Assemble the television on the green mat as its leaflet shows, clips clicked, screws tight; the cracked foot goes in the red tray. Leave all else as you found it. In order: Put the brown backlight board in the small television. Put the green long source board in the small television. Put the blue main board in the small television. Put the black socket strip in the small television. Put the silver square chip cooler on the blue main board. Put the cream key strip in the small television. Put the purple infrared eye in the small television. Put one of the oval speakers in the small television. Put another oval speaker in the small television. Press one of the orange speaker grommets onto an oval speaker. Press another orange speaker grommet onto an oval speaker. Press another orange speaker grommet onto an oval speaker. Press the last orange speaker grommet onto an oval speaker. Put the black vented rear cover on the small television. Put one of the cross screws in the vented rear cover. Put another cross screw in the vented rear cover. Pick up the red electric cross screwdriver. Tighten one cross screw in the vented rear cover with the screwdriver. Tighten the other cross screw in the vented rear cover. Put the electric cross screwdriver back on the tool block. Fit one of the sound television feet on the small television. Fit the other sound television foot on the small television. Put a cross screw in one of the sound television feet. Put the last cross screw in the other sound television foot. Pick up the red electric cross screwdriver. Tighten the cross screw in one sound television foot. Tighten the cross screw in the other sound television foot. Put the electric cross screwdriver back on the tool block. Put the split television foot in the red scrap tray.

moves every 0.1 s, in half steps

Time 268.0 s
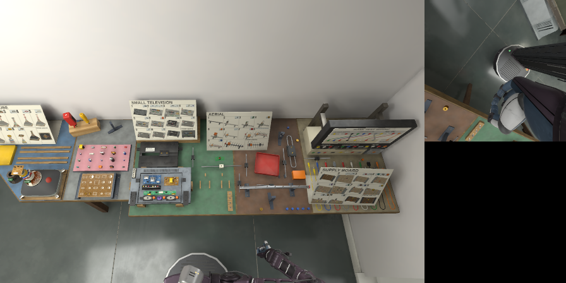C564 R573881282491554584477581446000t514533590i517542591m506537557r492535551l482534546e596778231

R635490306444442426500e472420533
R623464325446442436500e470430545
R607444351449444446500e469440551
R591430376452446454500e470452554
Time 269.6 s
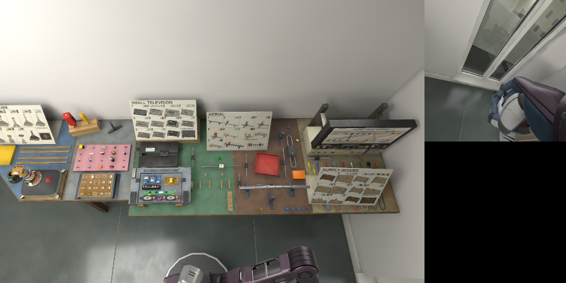C564 R620853217504600509587500451000t514533590i517542591m506537557r492535551l482534546e580753255

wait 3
R496500503
R495500504
hold
hold
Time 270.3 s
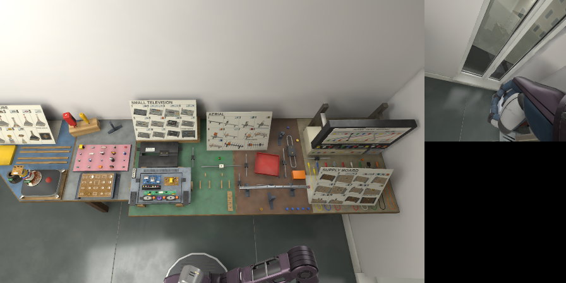C564 R620853218504600509587500451000t514533590i517542591m506537557r492535551l482534546e580753255

R497498501
hold
B500499500
B499497502
B499493504
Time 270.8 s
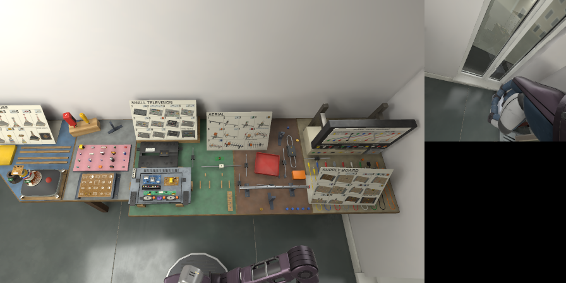C564 R620853218504600509587500451000t514533590i517542591m506537557r492535551l482534546e581753255

B498489507
B497486509
B496482511
B496478513
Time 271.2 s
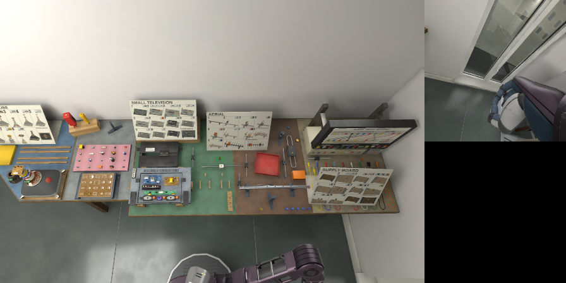C564 R627853221504600509589500454000t514533590i517542591m506537557r492535551l482534546e585753256

B496475516
B495472518
B494468520
B493465521
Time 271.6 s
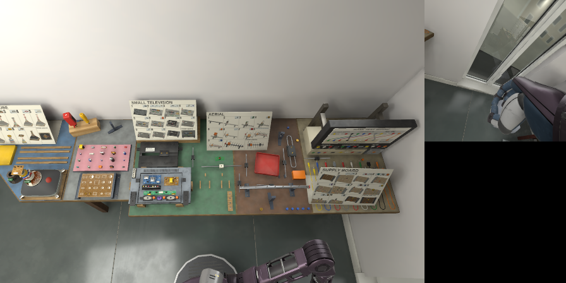C564 R639853227504600509591500459000t514533590i517542591m506537557r492535551l482534546e595753260

B493461523
B493458525
B492456527
B492453529
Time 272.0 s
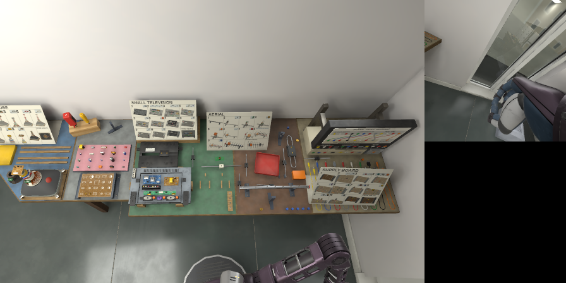C564 R656853236503600509594501466000t514533590i517542591m506537557r492535551l482534546e609753265

B492451530
B491448532
B490446533
B490444534
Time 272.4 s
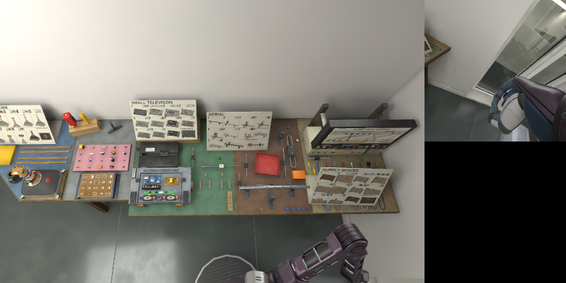C564 R673853247502600510596500474000t514533590i517542591m506537557r492535551l482534546e626753274

B491443535
B491441537
B490439538
B489438538
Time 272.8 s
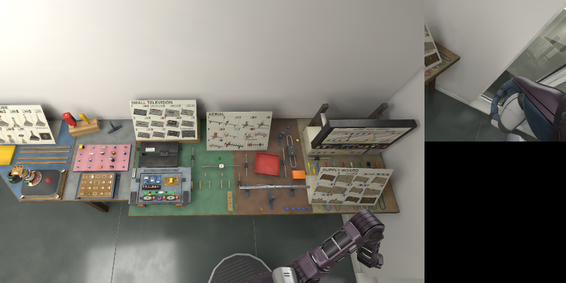C564 R696853267501600510599500486000t514533590i517542591m506537557r492535551l482534546e644753286

B489437538
B490437538
B490435540
B489435540
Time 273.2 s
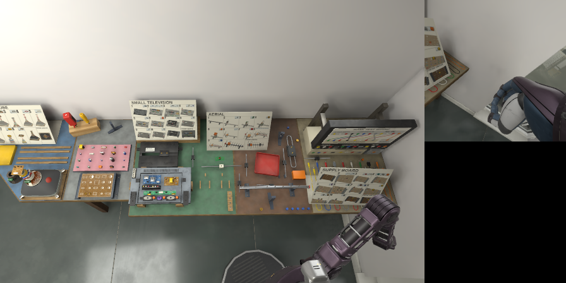C564 R716853288500600510600500497000t514533590i517542591m506537557r492535551l482534546e661753300

B489435540
B489435539
B490436539
B490437539
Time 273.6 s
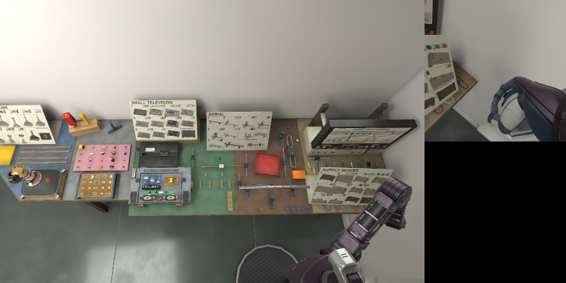C564 R732853308499600510600501507000t514533590i517542591m506537557r492535551l482534546e678753317

B490436539
B489438538
B490439537
B490440537
